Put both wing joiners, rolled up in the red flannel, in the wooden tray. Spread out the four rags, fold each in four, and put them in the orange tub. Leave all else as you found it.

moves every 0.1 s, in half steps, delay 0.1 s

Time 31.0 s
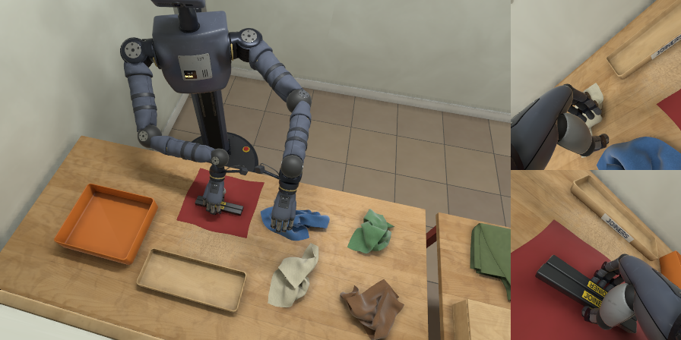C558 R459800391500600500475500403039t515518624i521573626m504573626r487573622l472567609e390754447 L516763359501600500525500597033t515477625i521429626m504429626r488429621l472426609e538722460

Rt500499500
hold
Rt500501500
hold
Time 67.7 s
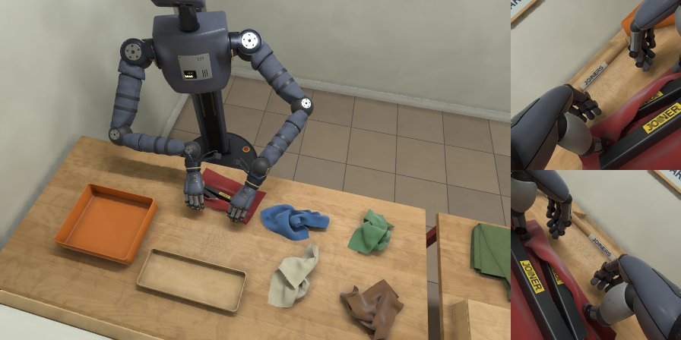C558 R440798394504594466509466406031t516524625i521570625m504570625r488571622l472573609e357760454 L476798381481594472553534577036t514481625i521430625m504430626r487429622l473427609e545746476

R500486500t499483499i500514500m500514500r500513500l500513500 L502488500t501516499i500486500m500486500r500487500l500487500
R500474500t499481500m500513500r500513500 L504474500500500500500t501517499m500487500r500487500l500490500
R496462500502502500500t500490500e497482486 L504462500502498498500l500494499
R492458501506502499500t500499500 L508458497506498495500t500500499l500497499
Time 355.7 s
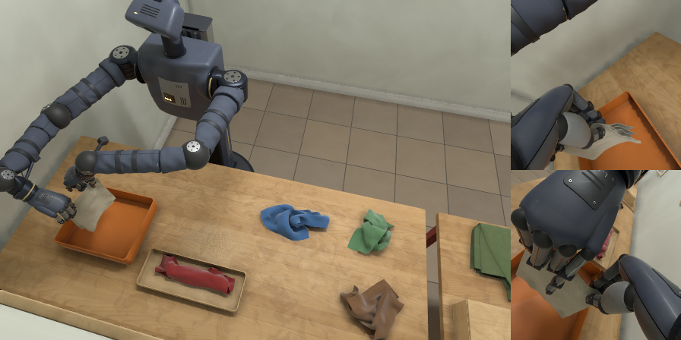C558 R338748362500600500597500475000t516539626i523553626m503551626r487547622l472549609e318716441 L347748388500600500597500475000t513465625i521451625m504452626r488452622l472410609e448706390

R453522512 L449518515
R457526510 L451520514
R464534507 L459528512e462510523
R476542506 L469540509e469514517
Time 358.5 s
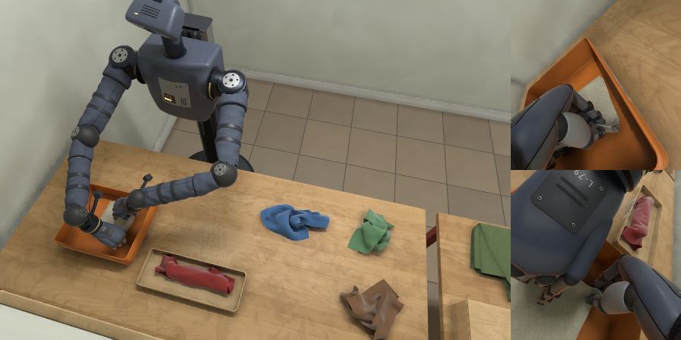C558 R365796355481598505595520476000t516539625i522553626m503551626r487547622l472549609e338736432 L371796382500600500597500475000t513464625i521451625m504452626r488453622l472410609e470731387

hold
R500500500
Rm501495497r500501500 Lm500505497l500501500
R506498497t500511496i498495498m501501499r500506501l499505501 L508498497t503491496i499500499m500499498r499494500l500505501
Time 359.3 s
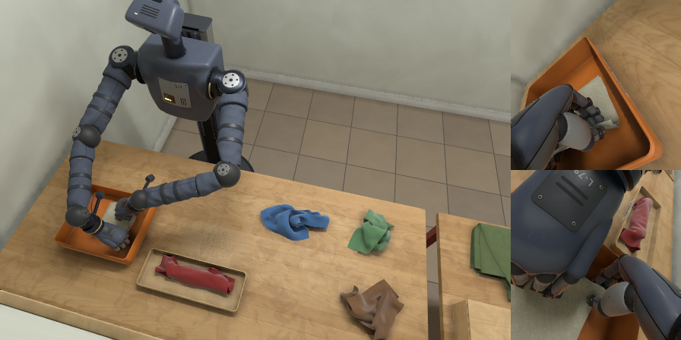C558 R367795354481598505595520476010t515535624i521560627m504561625r486560622l471561610e340735431 L374795381500600500597500475011t515467624i521441626m504441626r487440622l472422610e473730387

R506464499499500494500t500495500i500504499r501505499l501506499 L506466499502500498500m500495500r501496500
R502464500 L502464500t500501500r501496500l500501500
R502464500500500496500r500502500 L502464500
R500464500499500494500 L502464500
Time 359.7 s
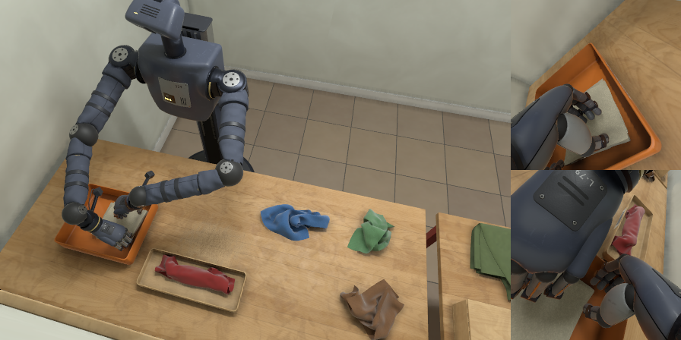C558 R369788354484599504596517476032t515523624i521570625m504570625r488570621l472572609e338732431 L375788381500600500597500475032t515477625i521430626m504430626r488430622l472427609e475727386

R500464500499500494500 L502464500
R500464500497500494500 L502464500
R500464502497500492500 L500464500e502474496
R498464502499500492500 L500464500
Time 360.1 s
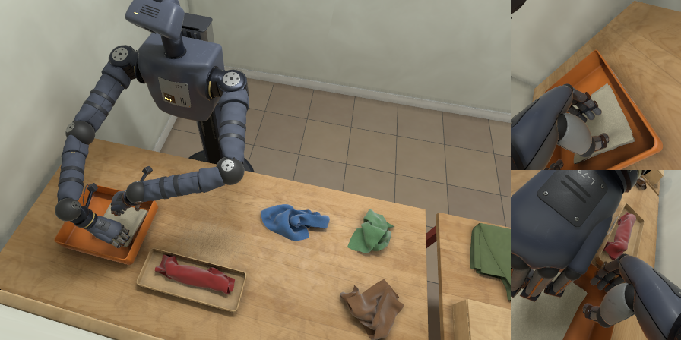C558 R369780353488599503596513476032t515523624i521570625m504570625r488571622l473573609e336729431 L376780381500600500597500476032t515477624i521430626m504430626r488429622l472427609e476723386

R498464500499500494500 L500466502
R498468500497500494500 L500468500
R500472500497500494500 L500472500
R500478500 L498478500
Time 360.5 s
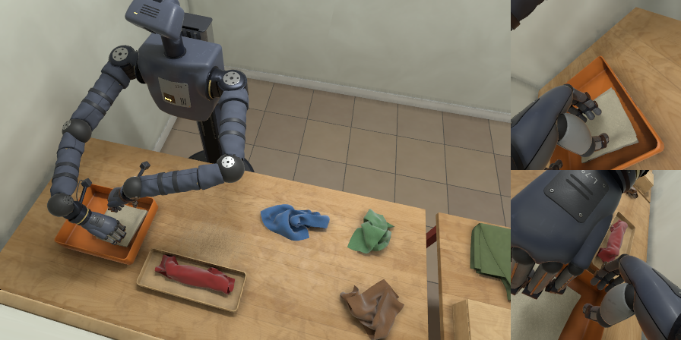C558 R369772354493600502597507476032t515523624i521570625m504570625r488571622l473573609e334727432 L376773381500600500597500475032t515477624i521430626m504430626r488429622l472427609e476718385

R500484500500500498500 L500484500
R500492500 L500492500
hold
L500500500
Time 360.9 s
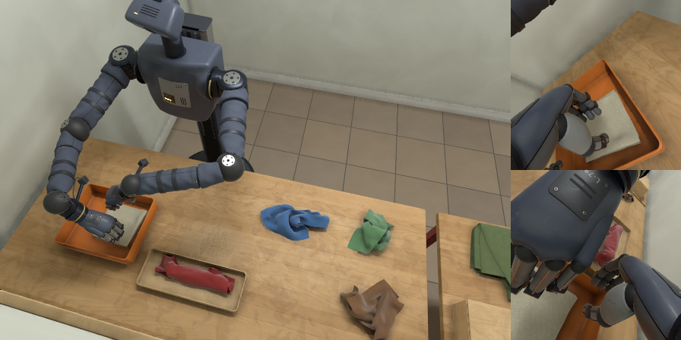C558 R369769353495600501597505476032t515523624i521570625m504570625r488571622l473573609e333726432 L376769381500600500597500475032t515477624i521430626m504430626r488429622l472427609e476717385

hold
B500500501
B495500509
B487500523
B478499539
R508494505500500500500 L507496505 B470498554
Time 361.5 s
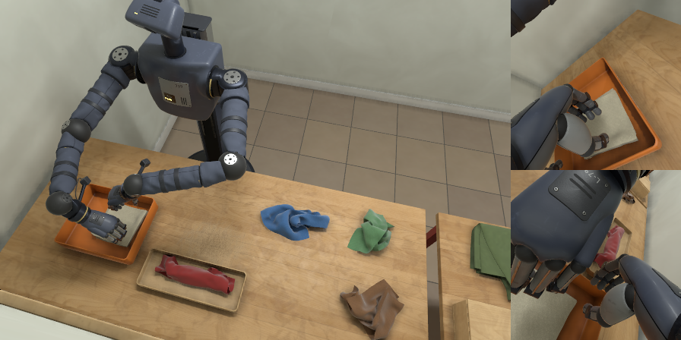C558 R373770354495600501597505478032t515523624i521570625m504570625r488571622l473573609e336726432 L379770381501600501598499478032t515477624i521430626m504430626r488429622l472427609e480717388

L508496503 B464498564
B460497570
B459497572
R500500502 B460497570
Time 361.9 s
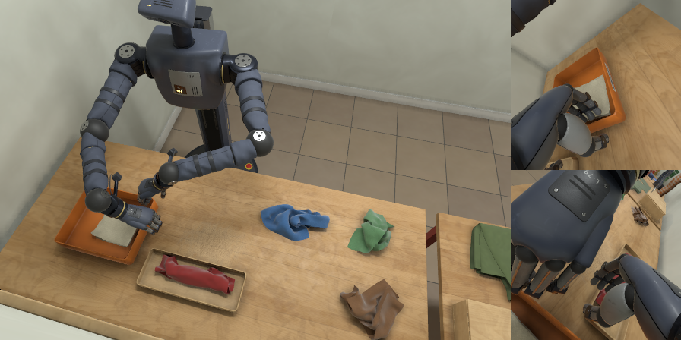C558 R405769361495600501600505496032t515523624i521570625m504570625r488571622l473573609e354726430 L406769389500600501600500496032t515477624i521430626m504430626r488429622l472427609e503717413

B463498562
B468498553
R496500498 B476499541
R496502496 B485499526
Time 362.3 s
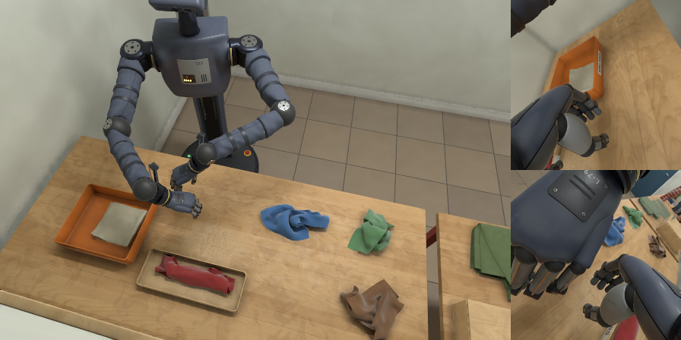C558 R436769375495600499599505515032t515523624i521570625m504570625r488571622l473573609e373726433 L432769402500600500599500515032t515477624i521430626m504430626r488429622l472427609e523717445

R493502495 L496502496
R493504495 L493502495
hold
hold
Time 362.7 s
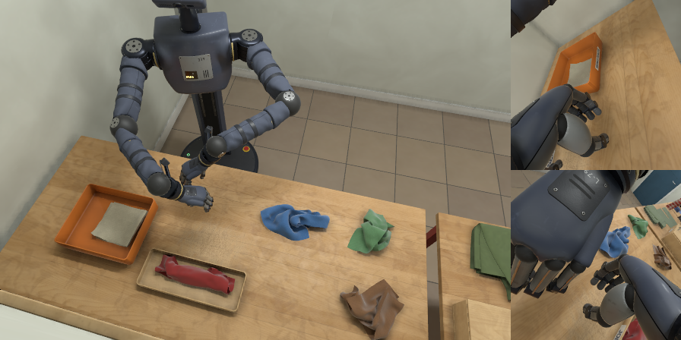C558 R443769378495600499598505520032t515523624i521570625m504570625r488571622l473573609e377726434 L437769406500600501598500519032t515477624i521430626m504430626r488429622l472427609e526717453

L502498504
hold
hold
hold
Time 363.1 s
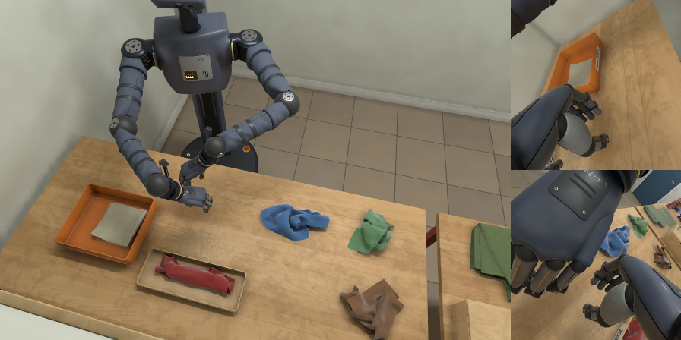C558 R442769378495600499598505520032t515523624i521570625m504570625r488571622l473573609e376726434 L437769406500600501598500519032t515477624i521430626m504430626r488429622l472427609e526717452

R502496500500506500500 L520494498500494500500t500504500i500496500m500496500r500496500l500496500
R504492502500512498500 L544486498500488500500t500513500i500488500m500487500r500487500l500487500
R506488501500518498500 L564478496500484500500t500513500i500487500m500487500r500487500l501490500
R508486501500522498500 L576476493500480500500
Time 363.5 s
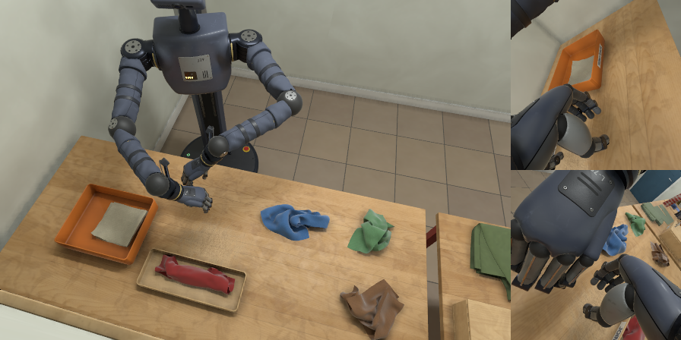C558 R443768378496600500599504515032t515523624i521570625m504570625r488571622l473573609e375727434 L441768405500600501597500524042t515481625i521425626m504425626r488424622l472422609e530716454

R508484499500526498500 L584474491500478500500l500496500e559480537
R506484501500526498500 L588474492500476500500e560476541
R508484501500526498500 L588474494500476500500
R508484501500526498500 L590474494500476500500
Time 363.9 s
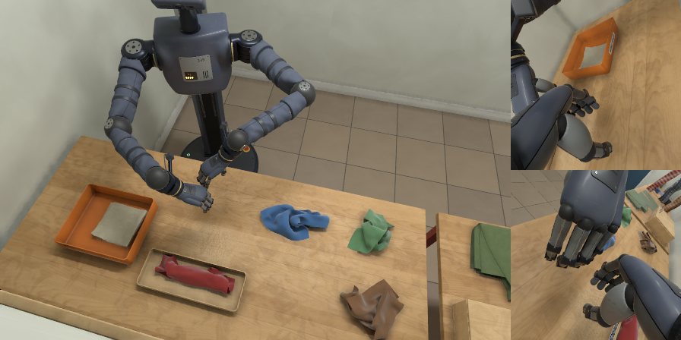C558 R444765378497600500600503497032t515523624i521570625m504570625r488571622l473573609e371728434 L459762404500600500592500539059t515490624i521416626m504416626r488415622l473413609e542712462

R508482501500526498500e482492504 L589474490500474500500
R508484501500526498500e482490504 L589480490500472498500
R508484499498526498500 L587486488500472498500
R508486501498526498500 L587492486500470500500
